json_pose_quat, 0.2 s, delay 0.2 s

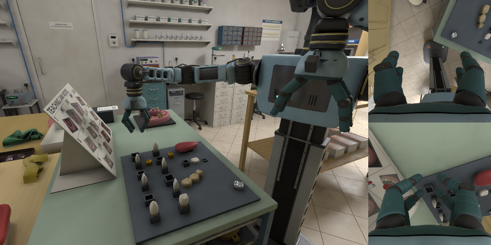R 513 -445 109, 4 6 -100, -75 66 1, 26, tips 18 -21 131, 19 21 131, -19 21 131, -19 -21 131. L 398 105 280, 0 0 -100, 0 -100 0, 112, tips 19 66 131, 19 -66 131, -19 -66 131, -19 66 131. Base. Camera 868 197 418, -64 -67 -37, -72 69 0
{"right": {"position": [0.513, -0.445, 0.109], "rotation": [0.031, -0.414, 0.910, 0.018], "gripper": 0.026, "thumb": [0.018, -0.021, 0.131], "index": [0.019, 0.021, 0.131], "middle": [-0.019, 0.021, 0.131], "ring": [-0.019, -0.021, 0.131]}, "left": {"position": [0.398, 0.105, 0.280], "rotation": [0.001, -1.000, 0.000, 0.000], "gripper": 0.112, "thumb": [0.019, 0.066, 0.131], "index": [0.019, -0.066, 0.131], "middle": [-0.019, -0.066, 0.131], "ring": [-0.019, 0.066, 0.131]}, "base": [0.000, 0.000, 0.000]}

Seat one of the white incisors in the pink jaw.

{"right": {"position": [0.577, -0.341, 0.105], "rotation": [-0.002, -0.557, 0.830, 0.001], "index": [0.019, 0.022, 0.131]}, "left": {"position": [0.398, 0.106, 0.280]}}
